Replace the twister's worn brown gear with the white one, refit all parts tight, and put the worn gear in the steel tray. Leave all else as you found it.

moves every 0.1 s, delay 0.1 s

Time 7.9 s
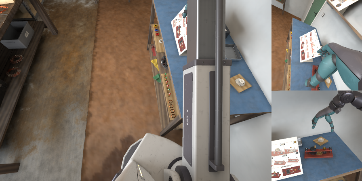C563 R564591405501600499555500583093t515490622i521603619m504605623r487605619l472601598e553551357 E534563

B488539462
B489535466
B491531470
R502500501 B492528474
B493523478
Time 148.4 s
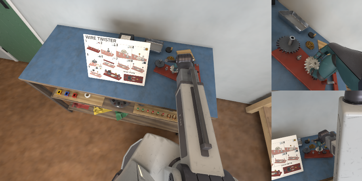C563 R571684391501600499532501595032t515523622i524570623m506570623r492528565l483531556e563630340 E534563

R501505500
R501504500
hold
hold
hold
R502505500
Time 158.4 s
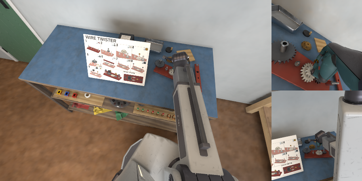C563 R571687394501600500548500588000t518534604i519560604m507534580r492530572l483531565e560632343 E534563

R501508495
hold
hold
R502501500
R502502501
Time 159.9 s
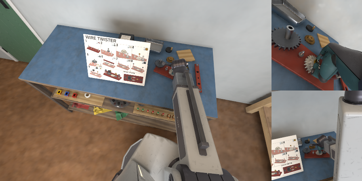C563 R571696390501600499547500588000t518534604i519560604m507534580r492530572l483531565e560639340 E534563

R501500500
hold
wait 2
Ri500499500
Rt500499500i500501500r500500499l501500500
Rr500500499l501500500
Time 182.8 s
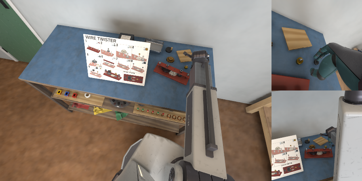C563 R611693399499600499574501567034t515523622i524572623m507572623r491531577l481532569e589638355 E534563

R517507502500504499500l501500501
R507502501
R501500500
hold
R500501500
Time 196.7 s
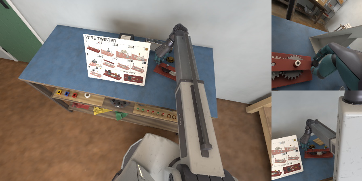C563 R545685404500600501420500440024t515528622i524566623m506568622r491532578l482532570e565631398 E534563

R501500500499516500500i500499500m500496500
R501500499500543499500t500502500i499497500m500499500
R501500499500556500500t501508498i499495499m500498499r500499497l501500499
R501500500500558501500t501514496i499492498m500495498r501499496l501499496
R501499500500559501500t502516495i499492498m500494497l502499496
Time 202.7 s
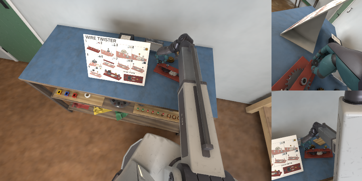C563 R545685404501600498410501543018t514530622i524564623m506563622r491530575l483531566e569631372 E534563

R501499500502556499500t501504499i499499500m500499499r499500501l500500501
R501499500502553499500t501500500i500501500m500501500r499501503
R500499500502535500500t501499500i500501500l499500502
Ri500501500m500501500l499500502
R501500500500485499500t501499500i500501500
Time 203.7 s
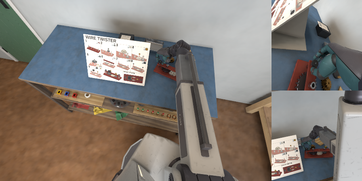C563 R545685404502600499425502566027t514526622i524568623m506568623r491531576l482531566e566631364 E534563

R502500501499441501500t501499500i500502500r500500502l500501502
R501500500499441500500t501501500r500501501l500501504
R501499500499442500500t501505500i500497500m500496500
R501499501499442501500i500494500
R501499501498456501500t500505500i500496500m500496500
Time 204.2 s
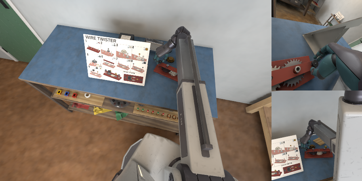C563 R545685404501600501407501463028t515526622i524570623m506569623r491532578l482532570e568631393 E534563

R501499501498480500500t500499500i500496500m500496500
Ri500501500m500496500
R501499499t500503499i499499500m500499500
Rt500510497i499496499m500498498r500499497l501500498
Rt501512497i499495499m500497498r500499496l501499496
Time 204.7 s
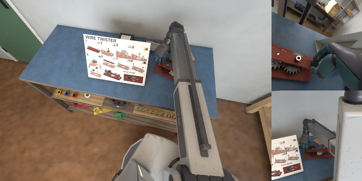C563 R545685404500600500429499430022t515528622i524566623m506564623r491532579l482532570e562631402 E534563

R501500500500505500500t500507498i500497499m500498499r500499496l502499496
R501500500500527500500t501507498m500497499r500499496l501499496
R501500499500548500500t501508498i499496499m500496499r500499496l501499496
R501499499501556500500t502510497i499495499m500495498r500499496l501499496
R500499500501559500500t502512496i499494499r500499496l501500496
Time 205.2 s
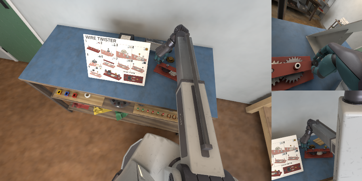C563 R545685404501600499404500471019t515530622i524565623m506564622r491530573l483530564e568631394 E534563

R501500500501559501500t502514496i499494499m500494498r500499496l501500497
R501500499501559501500t502514495r500499496l501500497
R500500499501559500500r500499496
R500500500501558500500t502510497i499496499m500496499l500500499
R501500500501556500500t501503500i500499500m500499500r500500501l500500501
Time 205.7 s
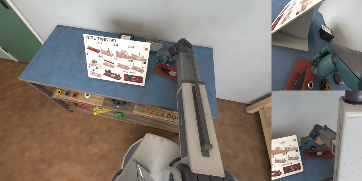C563 R545685404500600498431502572019t515530621i524564623m506564622r492529568l484530558e567631366 E534563

R500500499501551499500t501500500i500501500m500501500r500501502
R500499500502533499500t500499500i500501500
R501499500502510499500i500501500m500501500
R501500500500482499500t501500500i500502500
R501500500500460500500t501498500i500504500m500503500
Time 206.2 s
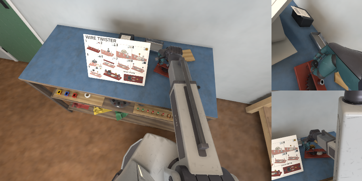C563 R545685404501600499479501598023t514528622i524566623m506566623r492529570l484530559e554631353 E534563

R501500501500448501500i500503500m500503499
R502500501500443501500i500501500
R502499501500441501500t500498500i500501500m500502500r500501503l500500502
R502499501500442501500r500500504l499501507
R502500501499442501500r500500505l499501506
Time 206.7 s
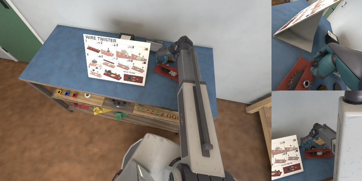C563 R545685404501600500407501536029t515525622i524569623m506569622r492530572l484530561e569631370 E534563

R501500500499440501500t500501500m500501501r500501505l499502509
R501499500499440501500t500505500i500497500m500497501
R501499501499442500500i500496500
R501499501499459500500t500505500i500496500m500495500
R501499500498483500500t500499500i500496500m500494500
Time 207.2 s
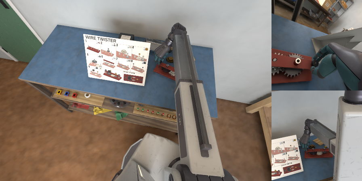C563 R545685404499600501424500435024t515528622i524567623m506567623r492531578l482532570e565631398 E534563

R501499500499513500500t500501500i500498500m500497500
R501500500499541499500t500507498m500498499r500500498l500500499
R502500499500555500500t501513496i499496499m499495497r500499496l501500497
R501499499500558500500t502516495i499494499m499493497l502499496
R501499500500559500500t503514495i499494498r500499496l502499496
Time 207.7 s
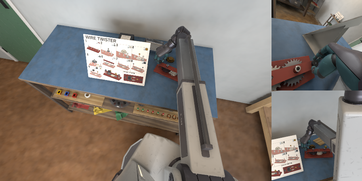C563 R545685404501600499401501484019t514530622i524565623m506564623r492531576l482532568e569631391 E534563

R500499500501559501500t504515495i499493498m500493497r500499496l501499496
R500499499502559500500r500499496l501499496
R500499499501558500500t503514496i499494499m500494498
R500499499501558500500t501506498i500497499m500498499r500500499l501500500
R501499500501556499500t501500500i500501500m499500500r500501502l500501502
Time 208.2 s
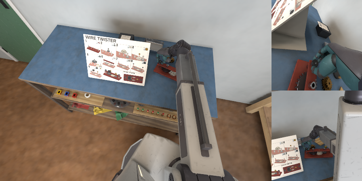C563 R545686404500600498441502580018t514530622i524564623m506563622r492529572l484530562e565631363 E534563

R500499500502542499500t500499500m500501500
R500499500502520500500i500501500
R501499500501493500500t501499500i500501500m500501500l500500501
R501500500500467500500t501498500i500502500m500502500
R501500500500452500500t501496500i500503500m500504500
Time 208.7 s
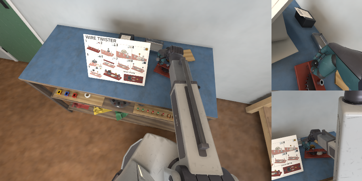C563 R545685404501600499472501596022t514528622i524566623m506565623r492530574l483531564e555631354 E534563

R502499501501445500500t500497500
R502499501500442501500i500501500m500503500r500500501l500500501
R501499501499441501500i500501500r500500502l500500503
R501499501499441501500i500502500r499501503
R501499501499441501500t501500500
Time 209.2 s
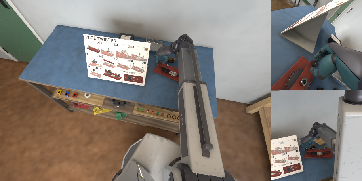C563 R545685404502600500403501523029t514525622i524569623m506570623r492530575l483531566e570631374 E534563

R502500501499442501500t501503500i500499500m501498500r499501502l499502504
R501500500499442501500t501505500i500495500m501495500r500500501
R501499500498451500500t500505500i500492500
R501498501498473500500t500504500i500497500m500495500
R501499501499492500500t500499500i500497500m500495500
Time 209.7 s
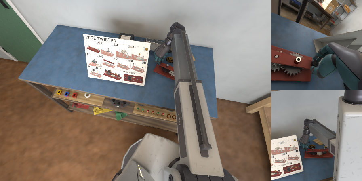C563 R545685404500600500427500432022t515529622i524565623m507566623r491531578l482532570e564631400 E534563

Rt500504498i499499499m500498499r500500499
Rt500509497i499496499m499497498r500499496l501499497
R501500500500509500500t501511497m499496498
R501500500500531500500i499496499r500499496l502499496
R501500499500550500500r500499496l502500496
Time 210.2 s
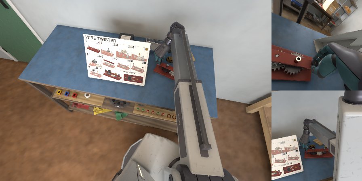C563 R545685404500600500421500438019t515530621i524565623m506564622r491531576l482531567e563632401 E534563

R501499499500558500500t501510497i499494499m500495498r500499496l502500496
R500499500500559500500t501512496m500494498r500499496l501499496
R501500500501558500500t501514496i499494499r500499496l500499496
R501500499501558500500r500499496l500499496
R500500499501558500500r500499496
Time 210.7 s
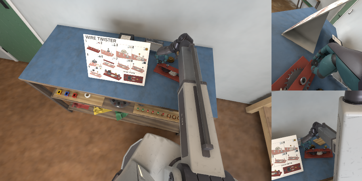C563 R545685404501600499408501540018t515530622i524564623m506563622r492529571l484530560e570631376 E534563

R500500500501558500500t501508497i499496499m500497499r500500498l500500499
R501500500501556500500t501502500i500499500m500499500r500500502l500500502
R501500500502548499500t501500500i500501500m500501500
R500499500502529499500t501500500i500501500
R500500500501505499500t501500500i500502500m500501500
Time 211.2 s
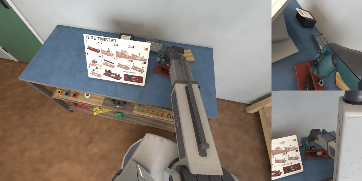C563 R545685404500600499481501598021t514529622i524565623m506565623r492529571l483530560e556631355 E534563

R501501500500477499500t501499500i500502500m500501500r500501500
R502500500500457500500t501497499i500504500m500504500
R502499500500446501500i500502500
R501499501500442501500r500500501l500500501
R501499501500441501500t500499500i500501500m500502500r500501503l500500504
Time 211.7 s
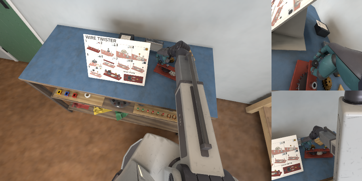C563 R545685404501600499427502569028t515526621i524568623m506569623r492529571l483530561e564631361 E534563

R502500501500442501500i500502500l499501507
R502500500499442501500t500499501r500501503
R501499500499441501500t500501500i500500501m500499500r500501504l499502507
R501499501499441501500t500504500i500496500m500496500
R502499501499443500500t500505500i500495500
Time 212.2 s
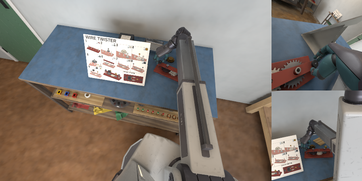C563 R545685404500600501406501467030t515525622i524570623m506569623r492531577l482531569e569631389 E534563

R501499501498463500500i500492499m500496500l500501501
R501499500498489500500t500504500m500496500
R501500499499519500500t500504500i500499500m500496500
R501500500500544499500t501503499i499498500m500499500
R501500500500556500500t502509497i499495499m500498498r500499497l501500498
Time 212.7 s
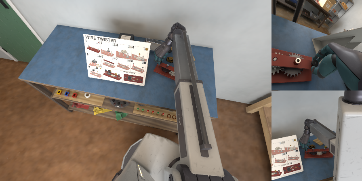C563 R545685404500600500415500447021t514529622i524565623m506564623r492531578l482532570e565632399 E534563

R501500499500559501500t503514495i498492498m500495497r500499496l502499496
R501499499500559501500t503515495i499492498m500494497r500499496
R501499499501559500500t504515495i499491498m500494498r500499496l502499496
R501499499501559500500r500499496l501499496
R500499499501559500500t504512497i499493499m500496499
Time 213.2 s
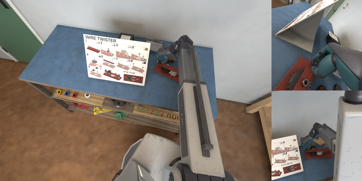C563 R545686404501600499414501552018t513530621i524564623m506563622r492530574l483531565e570631372 E534563

R500500499501557500500t501504499i499497500m500498500r500500501l500500501
R500500499501553499500t500499500i499500500m500501500
R500499500502537499500i500501500
Rt501499500i500501500m500501499l500501502
R501500500500487500500i500502500
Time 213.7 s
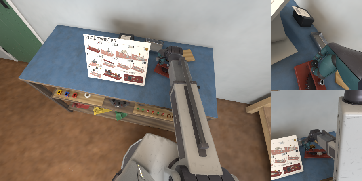C563 R545685404500600499484501599022t512528622i524565623m506565622r492530574l483531565e554631354 E534563

R501500500500463500500t501498500i500503500m500503500
R501499500500450500500t500497500i500504500m500503500
R502499500500444500500m500503500
R502499501500441501500t501498500i500503500r500501502l500500502
R501500501500441502500m500502501r499501502
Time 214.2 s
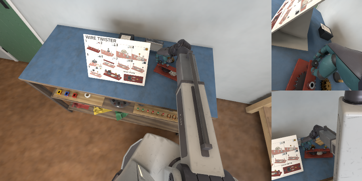C563 R545685404502600500419502559028t513525622i524569623m506569622r492530575l483531566e566631364 E534563

R501500501499441501500t502499500r499501502l500501502
R502499501499441501500r499501502l500501502
R502499501499442501500t501504500i500494499m500498500l500501503
R501499501499442500500i500492499m500495500
R501499501499455500500t500504500
